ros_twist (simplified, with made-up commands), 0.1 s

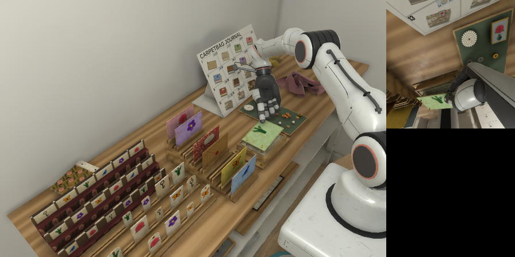R 498 -265 879, -59 77 -24, -3 -33 -94, 0, tips 22 58 176, 24 75 178, 9 64 89, -15 61 79, -31 60 72. Base. Camera 62 594 1634, 53 -55 -65, -74 -67 -3

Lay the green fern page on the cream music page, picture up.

twist: {linear: {x: 0.000, y: 0.004, z: -0.014}, angular: {x: -0.20, y: 0.00, z: -0.02}}
gripper: {position: 0.000}
thumb: {thumb_x: 0.000, thumb_y: 0.000, thumb_z: 0.000}
index: {index_x: 0.000, index_y: 0.000, index_z: 0.000}
middle: {middle_x: 0.000, middle_y: 0.000, middle_z: 0.000}
ring: {ring_x: 0.000, ring_y: 0.000, ring_z: 0.000}
little: {little_x: 0.000, little_y: 0.000, little_z: 0.000}
cmd_vel: {linear: {x: 0.000, y: 0.000}, angular: {z: 0.00}}
